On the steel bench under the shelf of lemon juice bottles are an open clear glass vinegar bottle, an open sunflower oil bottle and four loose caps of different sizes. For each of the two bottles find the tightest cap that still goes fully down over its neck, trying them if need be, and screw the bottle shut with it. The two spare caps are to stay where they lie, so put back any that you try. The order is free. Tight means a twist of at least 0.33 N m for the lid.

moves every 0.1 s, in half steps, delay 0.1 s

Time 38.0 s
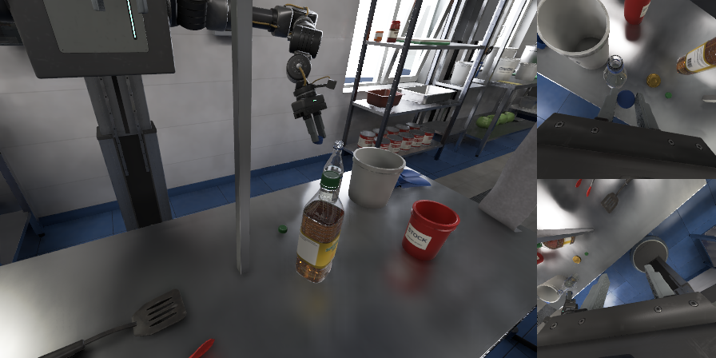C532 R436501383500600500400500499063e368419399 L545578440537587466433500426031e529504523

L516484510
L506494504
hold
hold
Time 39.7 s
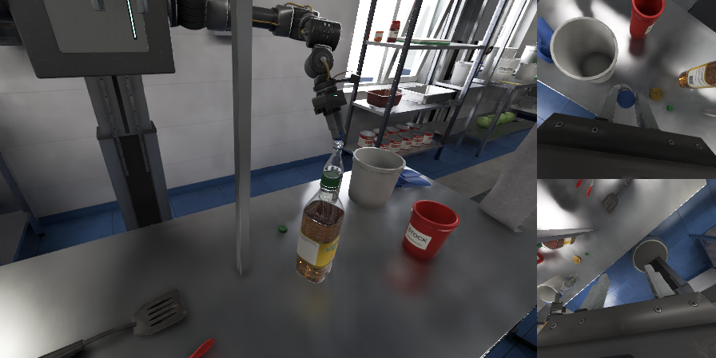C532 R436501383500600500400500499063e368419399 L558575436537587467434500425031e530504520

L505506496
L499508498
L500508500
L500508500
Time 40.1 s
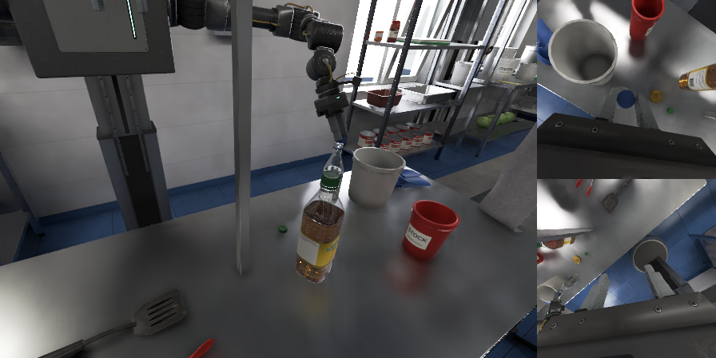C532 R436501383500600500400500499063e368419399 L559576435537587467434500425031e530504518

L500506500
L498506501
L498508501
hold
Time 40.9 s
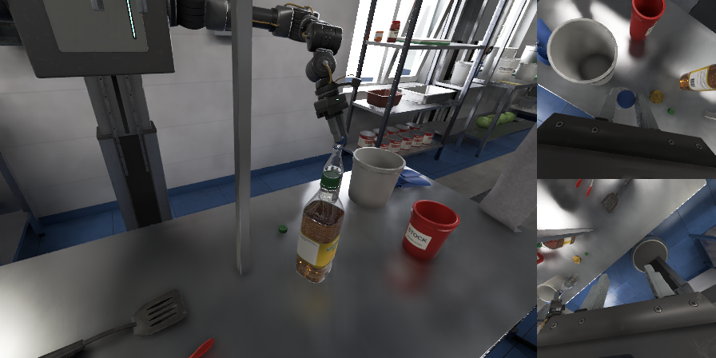C532 R435501383500600500400500499063e368419399 L559577435538586467434500425031e530505518

L498496501
L498494501
hold
hold
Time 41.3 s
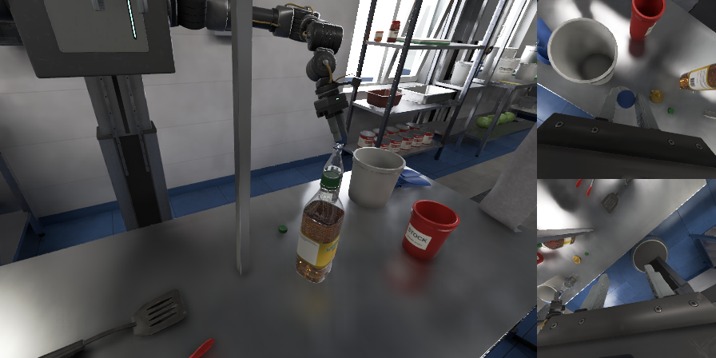C532 R436501383500600500400500499063e368419399 L559576435537587467434500425031e530504518

L500504500
L500508500
L500508500
L500506500
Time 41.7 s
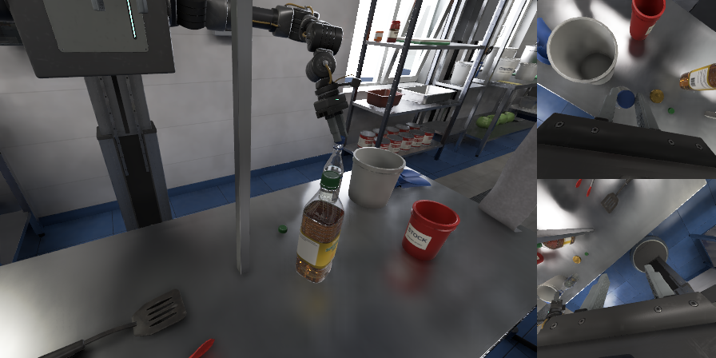C532 R436501383500600500400500499063e368419399 L559577435537587467434500425031e530505518

hold
hold
hold
L500504500
L500508500
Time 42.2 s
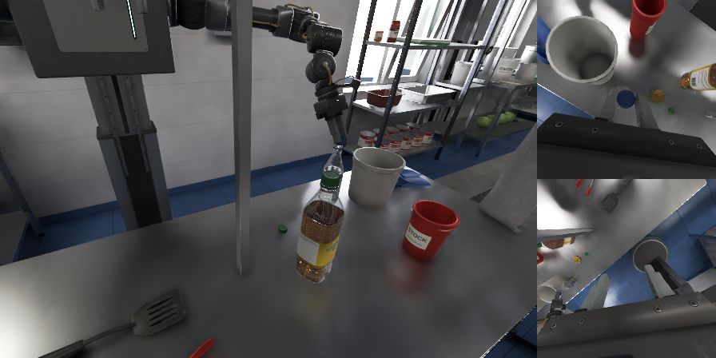C532 R436501383500600500400500499063e368419399 L559578435537587467434500425031e530505518

L497510499
L497508499
hold
L500502500500500500521
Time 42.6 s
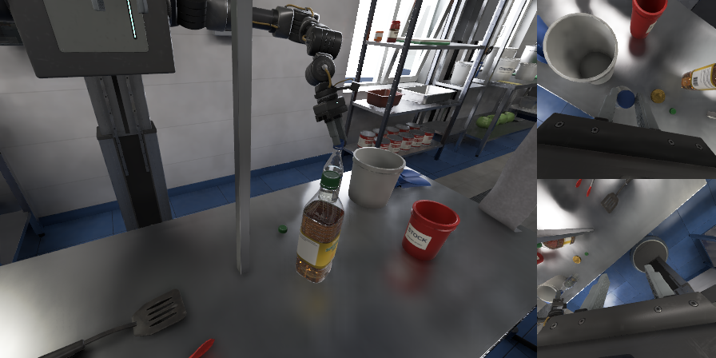C532 R436501383500600500400500499063e368419399 L558580435537587467434500425031e530505518

hold
hold
hold
hold
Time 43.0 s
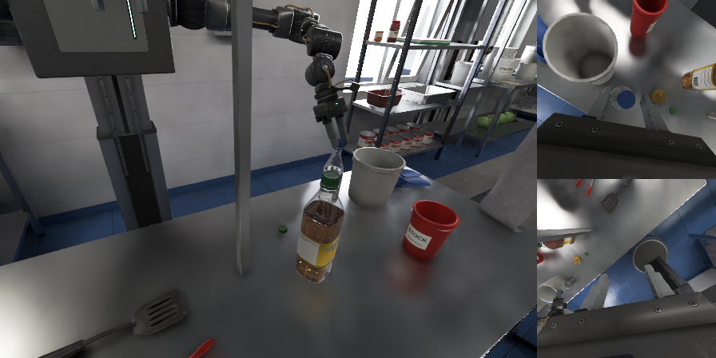C532 R436501383500600500400500499063e368419399 L559580435537587467434500425052e530506518

hold
R495522498500496500500 L483492515500500500513
R488546494500492500497 L465490528499500498527
R482572491500488500500 L454498538495500494500
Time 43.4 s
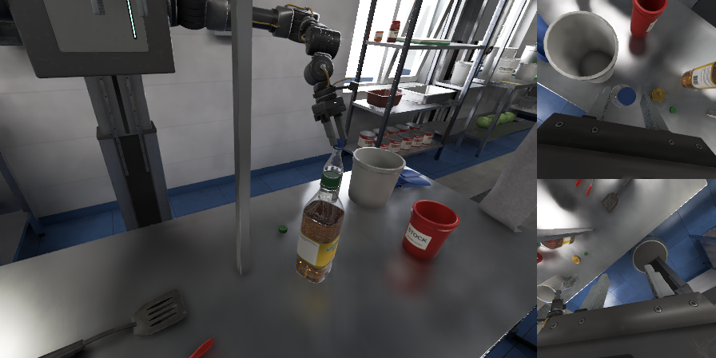C532 R435504383500600500400500497063e368419399 L557579437537587467434500425052e530505519

R479584488500486500500 L451512537490498489532
R480586490502484499500 L462530527485498483500
R482576491500486500500 L476542514482498477500
R484570490500488500500 L485550510480496476500
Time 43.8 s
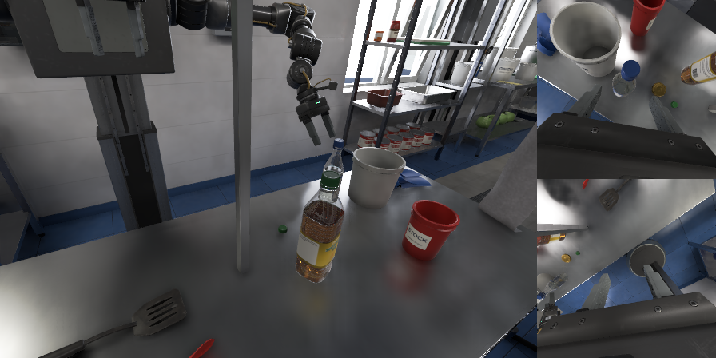C532 R431521381500600500401500487060e369424391 L548583443546580461435500424084e527502528

R488556493500490500500 L489548505481496478500
R488546494500492500500 L495546504481496478500
R488540494499494498500e504520476 L498544501482496477500
R491536495499494498500e503524470 L500544500482496476500
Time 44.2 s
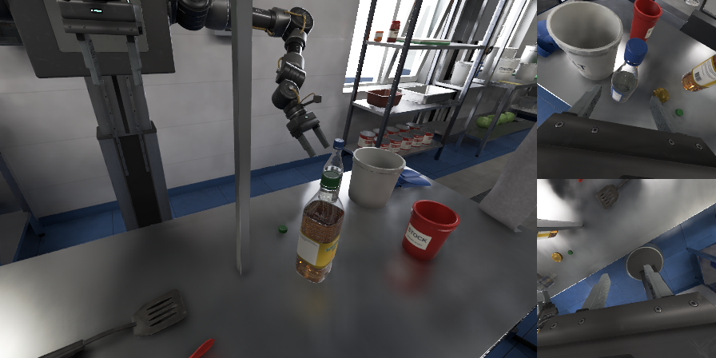C532 R429532379500600500402500481060e371428386 L546593444558567453437499422084e526507530

R493532495500494500500e503526470 L504550494480496472500
R496528495e505520478 L508556494478496468500e474630466
R496520497500496500500 L509554496479494470500e464630471
L506544499483494475500
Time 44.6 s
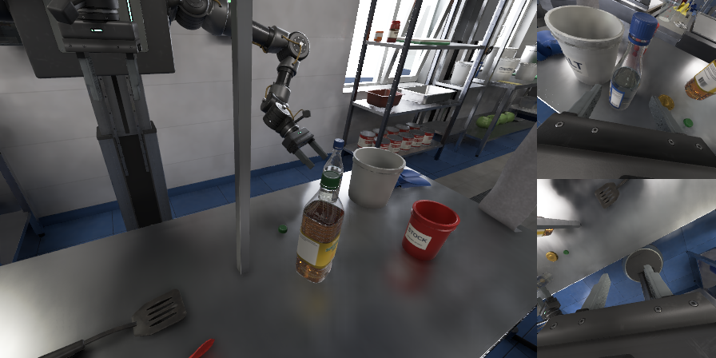C532 R427538378500600500403500477060e372433381 L547603443569549447439500421084e524525525

L503526496489496481500
hold
L501502497498500496500
hold
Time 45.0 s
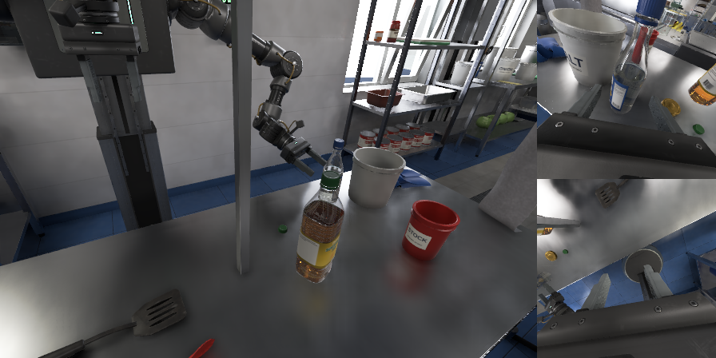C532 R427539379500600500403500476060e372433380 L548608443575538445441500419084e518540521

R500500500
hold
hold
L517504485
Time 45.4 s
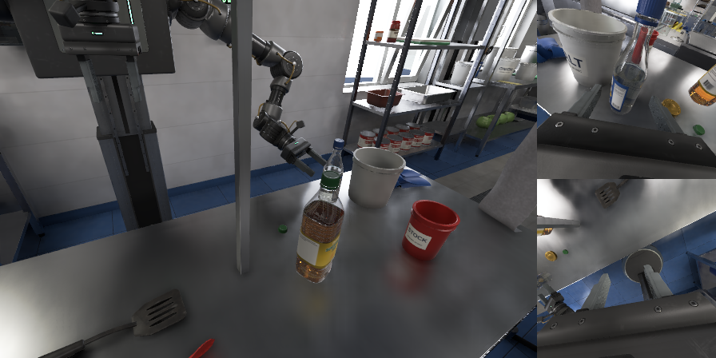C532 R427539379500600500403500476060e372433380 L548608443575538445441500419084e518540521

L538510473
L551514464
L552514461
L544512467
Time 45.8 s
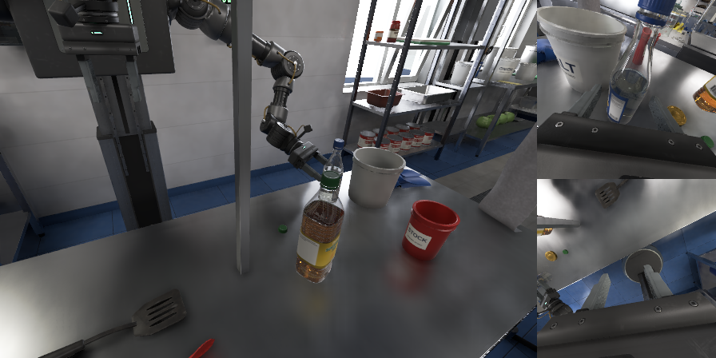C532 R427539378500600500403500476060e372433380 L555610438575537445441500419084e519540519

L533508477
L518502487
L506500495
hold
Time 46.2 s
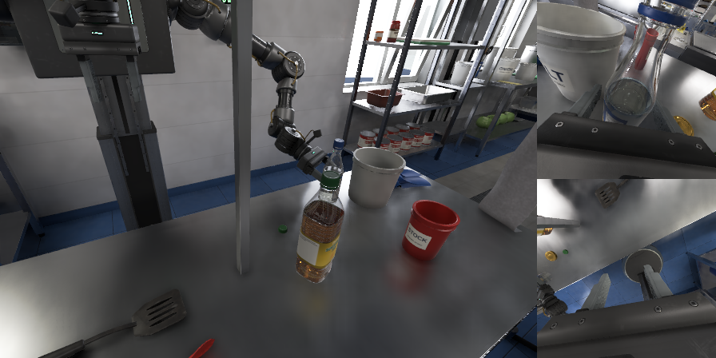C532 R427539379500600500403500476060e372433380 L561612433575537445441500419084e520541515

hold
L498500501500500500460
L500500500500500500460
L500500500500500500460
L499498498500500500460
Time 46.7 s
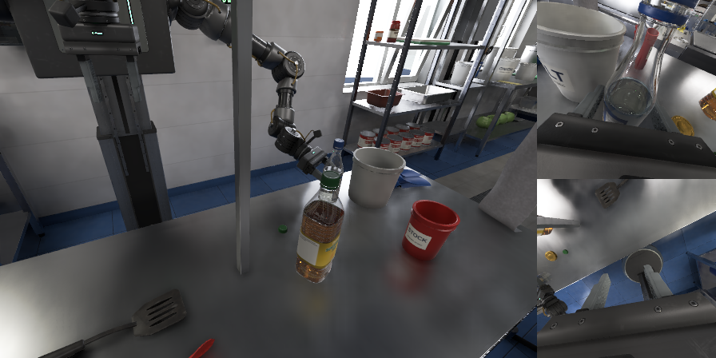C532 R427539379500600500403500476060e372433380 L562612433575538445441500419068e520541515

L498498501500500500460
L498498501500500500490
L498498501500500500490
L500498500500500500490
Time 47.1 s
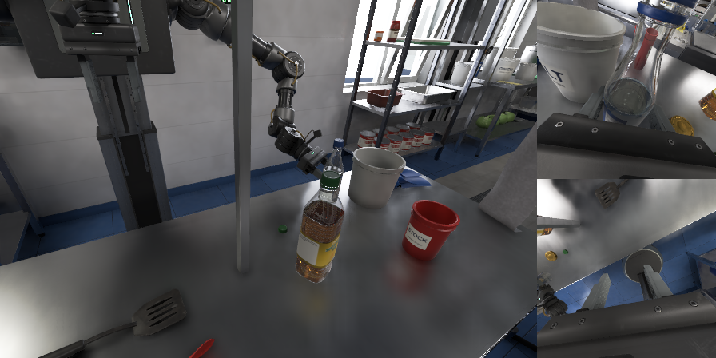C532 R427539378500600500403500476060e372433380 L561612433575538445441500419065e520541515

hold
hold
hold
hold
